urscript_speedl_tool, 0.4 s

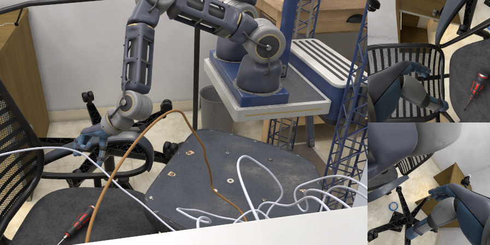R -89 337 1221, 0 100 0, -98 0 -18, 81, tips 13 -10 103, 18 89 104, 3 90 105, -11 90 102. L -266 640 873, -32 86 -40, 82 4 -57, 70, tips 12 2 104, 20 -81 105, 5 -81 105, -8 -34 55. Camera 1289, 0 51 86, 100 -1 0

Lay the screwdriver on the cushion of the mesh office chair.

halt
